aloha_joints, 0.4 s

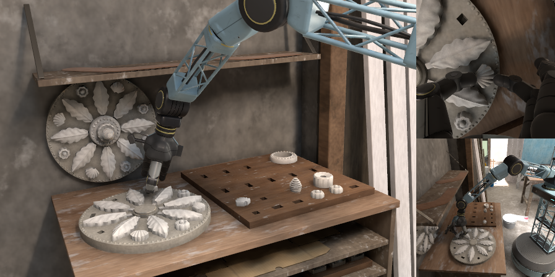R joints -3 68 -12 63 35 38 24, 991 -10 45, 28 16 -95, 63 -77 6, 28, tips 0 -28 158, 30 97 175, 0 24 161, -30 97 175. Torso joints 627. Base. Camera 36 867 541, 61 -75 -27, -78 -62 -5
[-0.048, 1.179, -0.217, 1.107, 0.608, 0.660, 0.419, 0.18, 0.000, -0.028, 0.158, 0.030, 0.097, 0.175, 0.000, 0.024, 0.161, -0.030, 0.097, 0.175, 0.627, 0.000, 0.000, 0.000]

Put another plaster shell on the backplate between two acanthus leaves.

[-0.046, 1.193, -0.213, 1.100, 0.609, 0.654, 0.417, 0.09, 0.000, -0.026, 0.157, 0.030, 0.109, 0.169, 0.000, 0.019, 0.159, -0.030, 0.108, 0.169, 0.627, 0.000, 0.000, 0.000]
